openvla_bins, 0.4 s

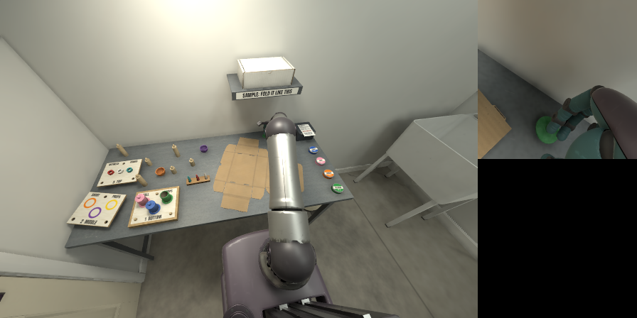R 187 -165 1072, 0 63 78, -12 -77 62, 23, tips 15 28 125, 23 66 125, 6 66 125, -10 40 66, -21 39 60. Base. Camera 786, 0 -63 -78

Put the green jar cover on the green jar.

131 100 157 127 137 139 60 128 128 128 128 128 128 128 128 128 128 128 128 128 128 128 128 128 128
